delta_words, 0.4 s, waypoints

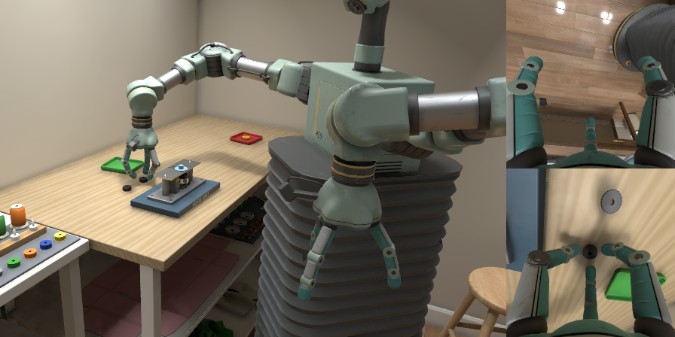R -304 527 1310, 0 100 0, -83 -1 56, 38, tips 0 -27 146, 24 13 147, -23 13 147. L 152 379 596, 0 100 0, -29 0 96, 142, tips 0 82 147, 71 -41 147, -71 -41 147. Base. Camera 555, 2 35 94, 100 -6 0

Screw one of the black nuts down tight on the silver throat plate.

R right 1 down 12 away 1 tipaway 0 close 22t500512500i490494500m510494500 L right 0 B500500500
